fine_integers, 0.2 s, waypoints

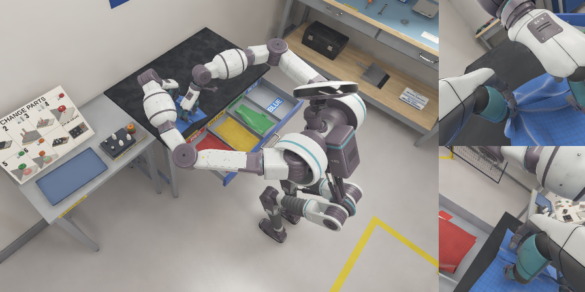R 734 222 868, 1 0 -100, 0 100 0, 37, tips 21 29 153, 30 88 154, 6 85 155. L 877 220 893, 0 0 -100, -2 100 0, 0, tips 25 -57 152, 30 -75 152, 6 -61 155. Base. Camera -5 928 2158, 31 -44 -84, -75 -66 7
73411,22156,86770,-57,31352,67,3718,2134,2889,15292,2962,8767,15419,575,8527,15457,87662,21991,89254,-257,31376,37,0,2481,-5671,15224,3037,-7507,15244,619,-6058,15460,0,0,0

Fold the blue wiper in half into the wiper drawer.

73481,22085,86170,-57,31348,73,3491,2134,3089,15292,2959,8623,15434,574,8471,15470,87874,21918,88254,-258,31376,47,0,2458,-8237,13983,2960,-6357,14849,668,-5084,14969,-3,3,1
